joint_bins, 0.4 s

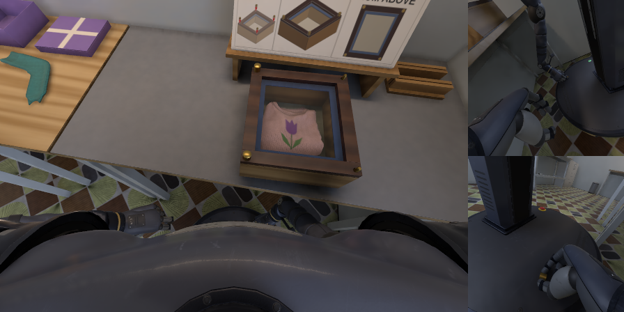R joints -2 7 -23 39 53 -65 -107, 123 -133 276, -41 -9 -91, -21 98 0, 4, tips 15 32 124, 16 58 125, 7 44 70, -10 40 62, -21 39 56. L joints -10 88 -65 136 16 -12 4, 144 236 598, 0 0 -100, -26 97 0, 28, tips 15 -25 125, 23 -68 126, 6 -69 126, -10 -40 66, -21 -39 60. Torso joints 540. Base. Head 0 66. Camera 110 0 1227, 41 0 -91, 0 -100 0

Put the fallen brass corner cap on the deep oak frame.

128 128 128 128 128 128 128 0 128 128 128 128 128 128 128 128 125 128 129 126 127 129 126 128 128 128 128 128 128 128 74 128 128 128 128 128 128 128 128 128 128 128 128 128 128 128 128 128 128 128 128 128
